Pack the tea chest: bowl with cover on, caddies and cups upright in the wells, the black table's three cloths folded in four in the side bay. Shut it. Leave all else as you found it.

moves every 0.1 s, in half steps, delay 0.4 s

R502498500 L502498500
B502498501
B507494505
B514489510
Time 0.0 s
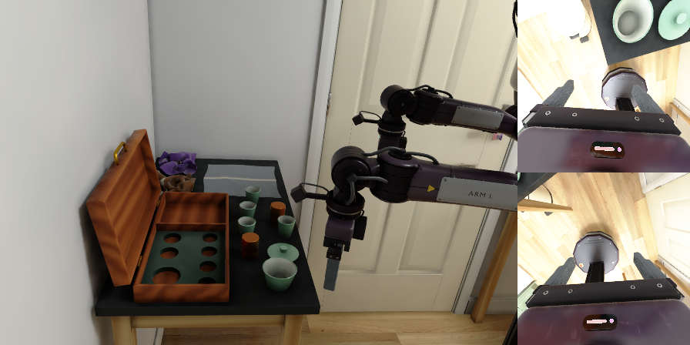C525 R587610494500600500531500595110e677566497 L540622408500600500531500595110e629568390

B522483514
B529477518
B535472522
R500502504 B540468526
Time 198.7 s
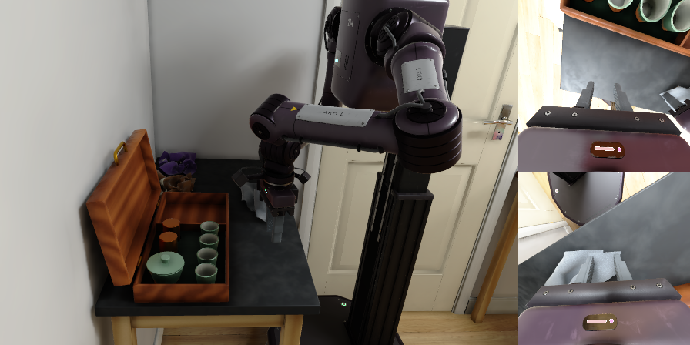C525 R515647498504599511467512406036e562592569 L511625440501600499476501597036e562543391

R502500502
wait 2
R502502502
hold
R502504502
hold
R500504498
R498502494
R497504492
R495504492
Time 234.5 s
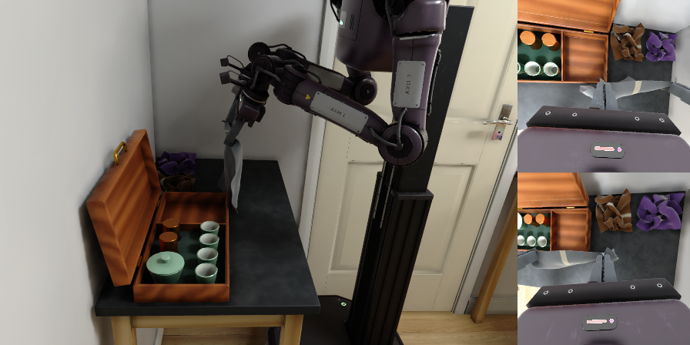C525 R480591542462590480480513597002e584566570 L482591503459590514499484599003e579567450

R524520502500500498500 L524520502
R526520502 L526520502500500498500
R526520502500500496500 L526522502500500496500
R526520504 L526520502500500496500
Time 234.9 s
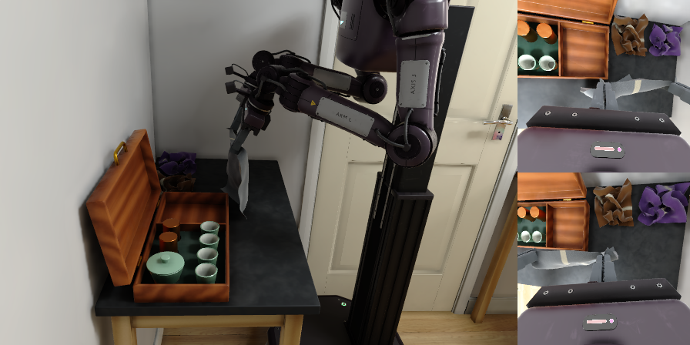C525 R484597543462591480480513597002e591563566 L487597504460591514500484599003e581566446

R526522504500500496500 L526520502500500496500
R526520502500502494500 L528520502500500494500
R528518502500502494500e515494517 L528520502500500494500
R528518504500500494500e517492515 L528518502500500494500
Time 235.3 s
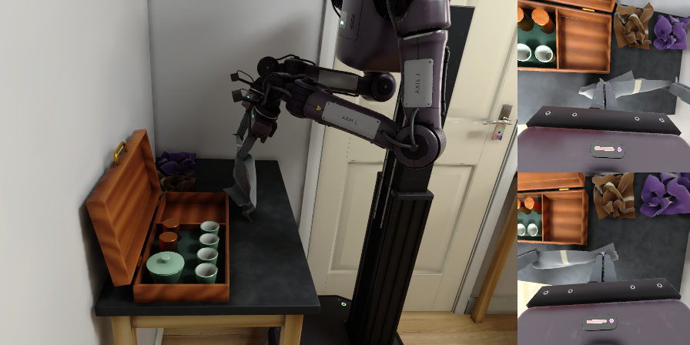C525 R489601543464591480480513597002e596561564 L492602504462591515499484599003e584565443

R528520504500498494500 L528518504500500494500
R528520502500500494500 L528518502500500494500
R528518502500500494500 L528520500498500494500
R528518502500500494500e514492507 L528518502500502494500
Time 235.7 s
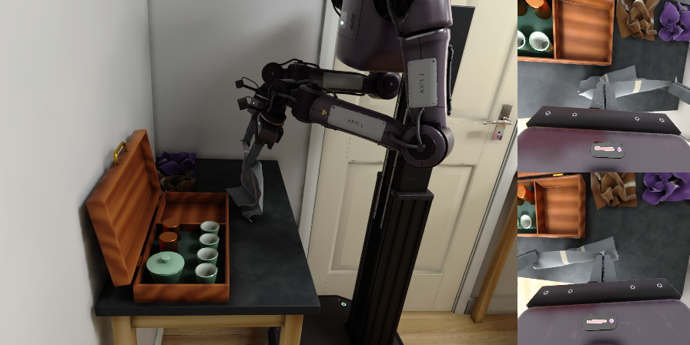C525 R495606543468593481481513597002e601559564 L497606504466593515498483599003e587564442

R530518502500500494500 L528518502500502494500
R530518504500500494500 L530518504500500494500
R530518504500502494500 L530516502500500494500
R528516502500500494500 L530516502500500494500
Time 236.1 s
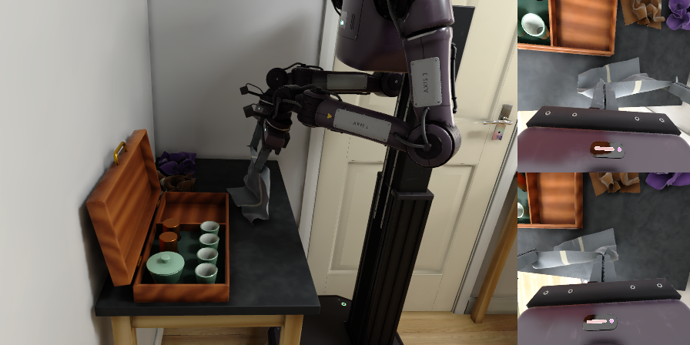C525 R500610544472594481481514597002e605557564 L503611505470594515498484599003e590564441

R528516502500500494500 L528516502500500496500
R526516502 L526516502500500496500
R524514502500500496500 L524514502500500496500
R520510503 L518510501
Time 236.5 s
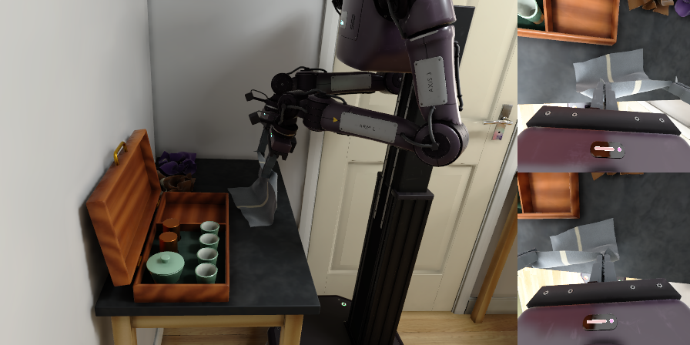C525 R506615544477595481482515597002e608555565 L509615505475596516497483599003e594563441

R512506503500500498500 L512506501500500498500
hold
hold
hold
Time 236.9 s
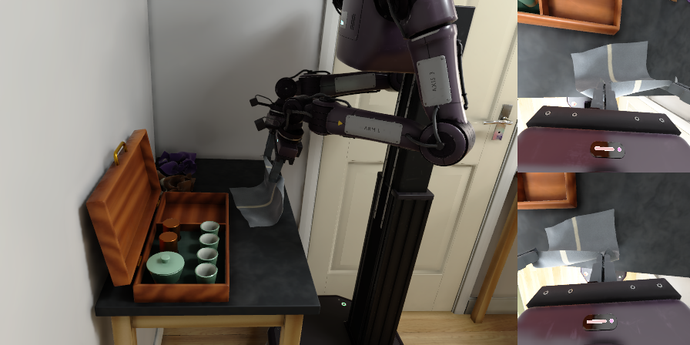C525 R512618545480596482483515597002e611552564 L514618506478596516497483598003e597562440

hold
hold
R502498500
hold
hold
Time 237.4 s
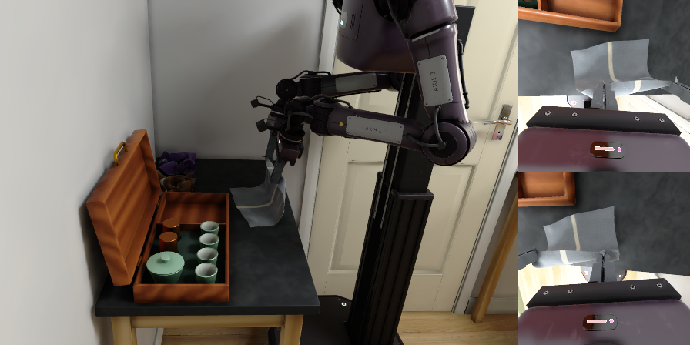C525 R512619545481596482483515597002e612552564 L515619506478596516496483598003e597561440

R500502498 L502500500
R496504498 L498504498500498498500
R490506497502498498500 L494508496
R486508495502496496500 L492510495498498498500
R484512493 L490512495498496496500
R482512493500496498500 L488514493500496494500
R483512491502496496500 L488514493500496496500
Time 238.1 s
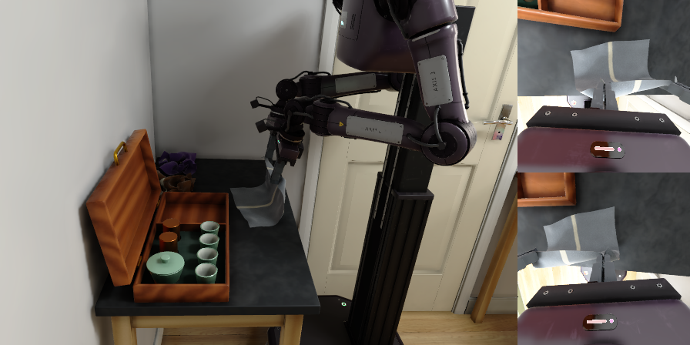C525 R512619544481596482483515597002e611552564 L515619505479596516496483598003e598562441

R483512491502496496500 L490514493500496496500
R482512493502496498500 L488512493500496496500
R482512493500496498500 L490514495500496496500
R484514493500498496500 L488514493498496496500
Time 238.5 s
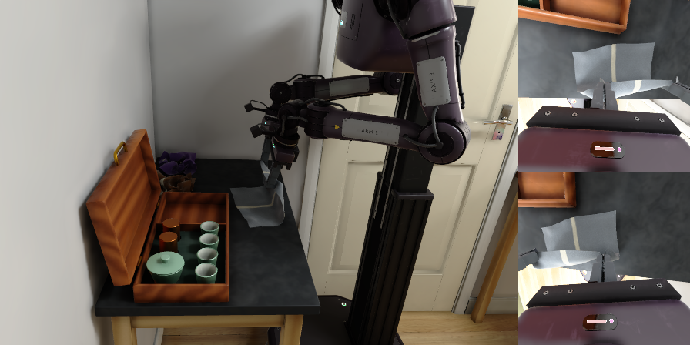C525 R508622543484597482480514597002e606556566 L512622504482597515493483598003e598563446

R484514493502498496500 L488514493498496496500
R484514493502498496500 L488514493500496496500
R484514493500498498500 L490514495500496496500
R484514493500498498500 L490514495500496496500
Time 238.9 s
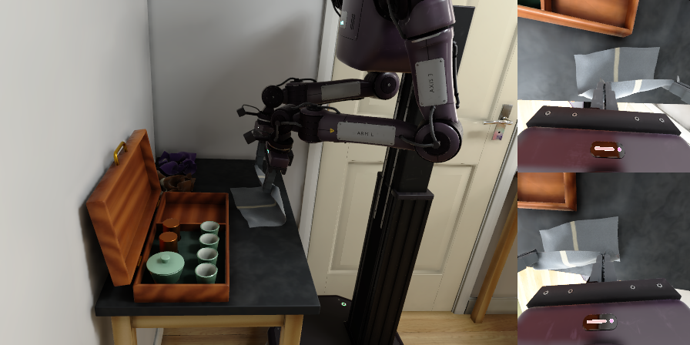C525 R504625541486598483477513596002e599560566 L510625503484598515489484598003e597564451

R484516493502498496500 L490516495500496496500
R484516493502498496500 L488516493500496496500
R484516495500496496500 L488514495500496496500
R484516495 L490514495500496494500
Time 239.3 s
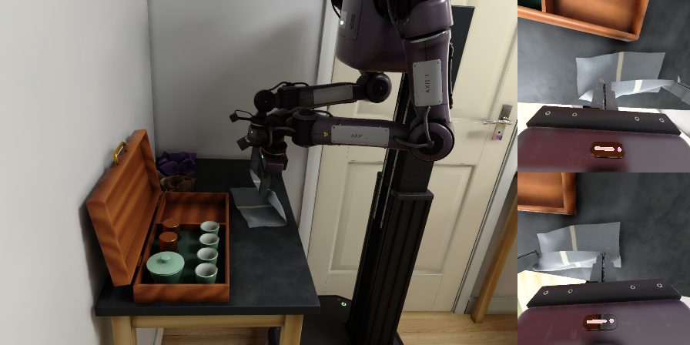C525 R500628539490598484476513596002e593562566 L507629501487598514486484598003e595565455

R484516493502498498500 L490514495500496494500
R486516493502498496500 L490516495498496496500
R486516495502498496500 L490516495498496496500
R486518495 L492518495500496496500
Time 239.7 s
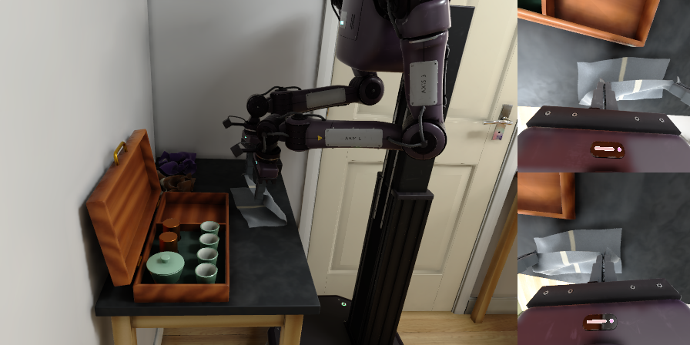C525 R497631538492599485475513596002e587564565 L504632500490599514483485597003e592566459

R488520495500498498500 L492518495500496498500
R488520495500498496500 L492518495498496498500
R488518493 L492518495498496496500
R490520495502500498500 L492520495500496496500
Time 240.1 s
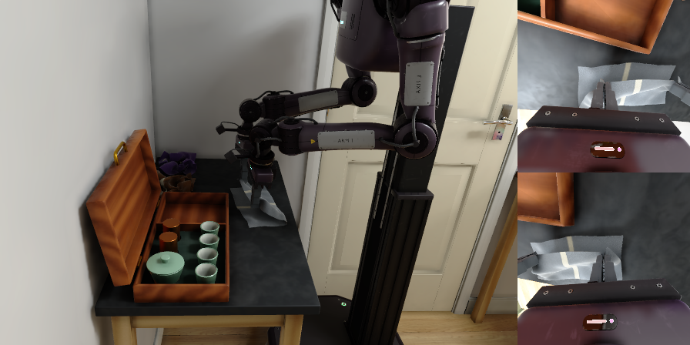C525 R492636536496599486473512596002e581566564 L501636499494599513479486597003e589566462

R490520495502500498500 L494520496500496496500
R490518497502500498500 L494518498
R492516497500498498500 L494514498498498498500
R496512498500498498500 L498510498
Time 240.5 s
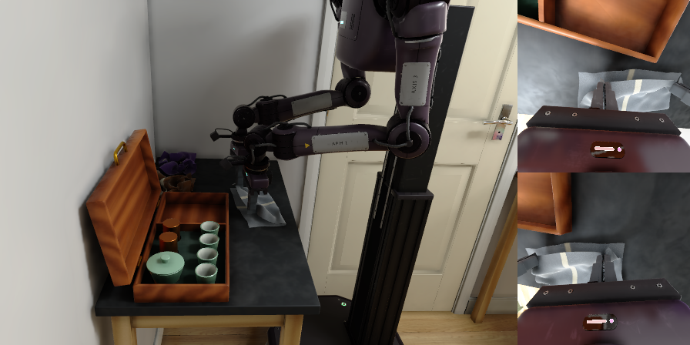C525 R489640535498599486473513595002e577566562 L499641498496599512476487596003e585567463

R496506498 L500506498500498498500
hold
R502500500 L500500500
hold
